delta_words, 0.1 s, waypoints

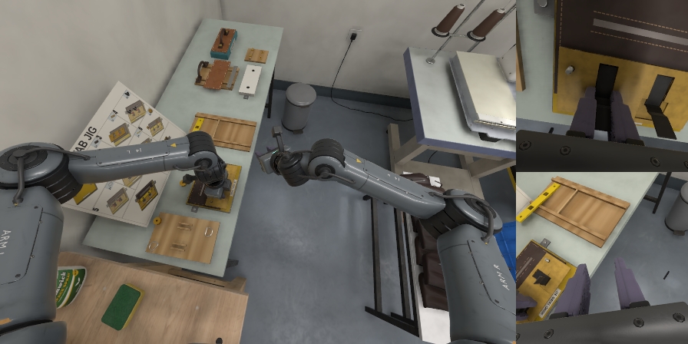R 21 583 334, -34 71 62, 88 0 48, 34. L -136 700 230, 1 100 0, 19 0 98, 20. Base. Camera 1552, 0 91 41, 100 0 0

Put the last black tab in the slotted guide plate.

R up 1 near 1 tipaway 0 L right 0 tipaway 0 open 7 B500500500
